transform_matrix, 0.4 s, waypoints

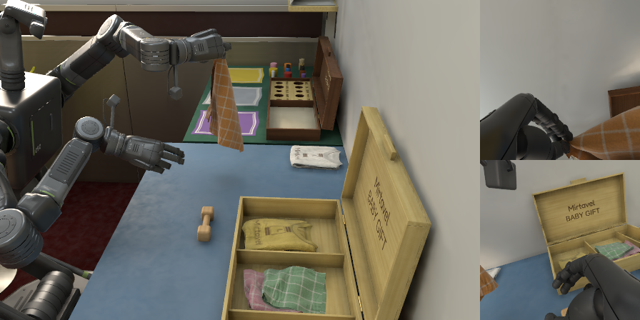R 520 -122 991, 48 62 -62, 85 -51 15, 34, tips 15 22 124, 24 71 126, 6 71 126, -10 40 66, -21 39 59. L 631 73 1216, 18 94 -29, -96 10 -28, 0, tips 13 -40 125, 24 -49 125, 6 -52 125, -10 -43 55, -22 -42 51. Base. Camera 796 -1199 1561, -8 88 -47, 100 8 -1
right matrix: 0.223 0.848 0.480 0.520 0.594 -0.509 0.623 -0.122 0.773 0.146 -0.617 0.991; gripper: 0.034; thumb: 0.015 0.022 0.124; index: 0.024 0.071 0.126; middle: 0.006 0.071 0.126; ring: -0.010 0.040 0.066; little: -0.021 0.039 0.059
left matrix: 0.236 -0.955 0.177 0.631 -0.323 0.095 0.942 0.073 -0.917 -0.279 -0.286 1.216; gripper: 0.000; thumb: 0.013 -0.040 0.125; index: 0.024 -0.049 0.125; middle: 0.006 -0.052 0.125; ring: -0.010 -0.043 0.055; little: -0.022 -0.042 0.051
base: 0.000 0.000 0.000

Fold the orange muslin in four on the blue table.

right matrix: 0.228 0.845 0.484 0.520 0.593 -0.514 0.620 -0.121 0.772 0.146 -0.618 0.991; thumb: 0.015 0.023 0.124; index: 0.024 0.071 0.125; little: -0.021 0.040 0.059
left matrix: 0.238 -0.956 0.174 0.631 -0.286 0.102 0.953 0.073 -0.928 -0.276 -0.249 1.217; thumb: 0.017 -0.059 0.118; index: 0.021 -0.042 0.122; middle: 0.005 -0.043 0.121; ring: -0.010 -0.043 0.056
